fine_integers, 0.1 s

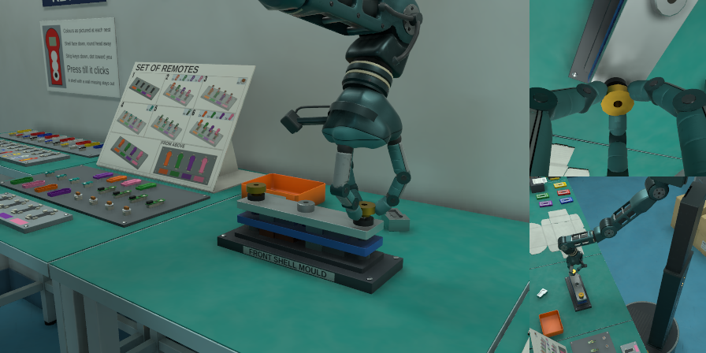R 454 247 101, 10 10 -99, 74 66 14, 23, tips 0 -20 151, 17 10 151, -18 10 151. Base. Camera 246 -392 313, 11 96 -25, 99 -11 0
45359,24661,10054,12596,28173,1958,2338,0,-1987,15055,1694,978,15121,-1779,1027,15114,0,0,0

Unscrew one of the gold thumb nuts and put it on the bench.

45495,24585,10142,5959,30470,2002,869,0,738,13406,-1808,-1023,12222,1823,-1074,12213,1,0,-1
